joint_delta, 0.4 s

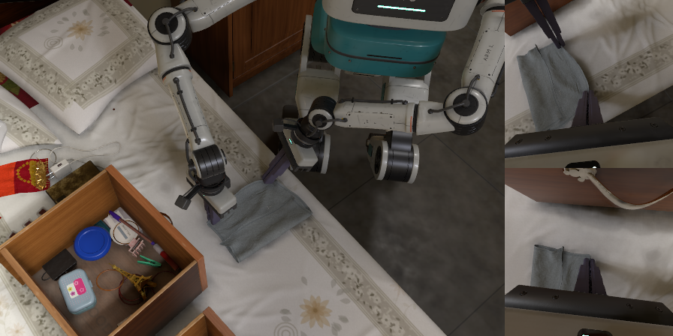R joints 67 56 -89 83 79 -70 -108, 481 -365 14, 0 1 -100, -68 -73 -1, 2. L joints 67 -13 -107 79 51 -53 41, 352 -241 17, 20 -42 -89, -91 -42 0, 2. Torso joints 127. Camera 1082 -224 1256, -52 -4 -85, -12 99 2

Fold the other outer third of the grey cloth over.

R557417491446496375533498 L537554556506662499398498
